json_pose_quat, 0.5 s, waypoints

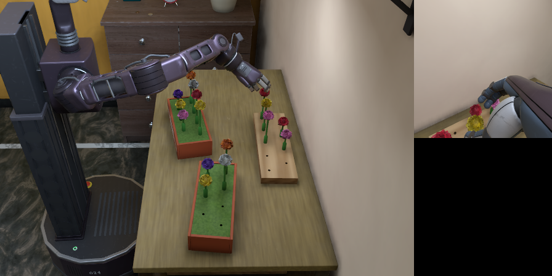R 676 -133 218, 48 32 -81, 57 -82 1, 44, tips 13 11 105, 20 68 105, 5 68 105, -8 34 55, -18 33 50. Base. Camera 402 -1257 965, 6 76 -65, 100 -8 0
{"arm": {"position": [0.676, -0.133, 0.218], "rotation": [0.087, -0.909, -0.286, -0.292], "gripper": 0.044, "thumb": [0.013, 0.011, 0.105], "index": [0.020, 0.068, 0.105], "middle": [0.005, 0.068, 0.105], "ring": [-0.008, 0.034, 0.055], "little": [-0.018, 0.033, 0.050]}, "base": [0.000, 0.000, 0.000]}

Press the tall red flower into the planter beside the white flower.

{"arm": {"position": [0.708, -0.079, 0.190], "rotation": [0.091, -0.911, -0.284, -0.284], "ring": [-0.008, 0.034, 0.054]}}
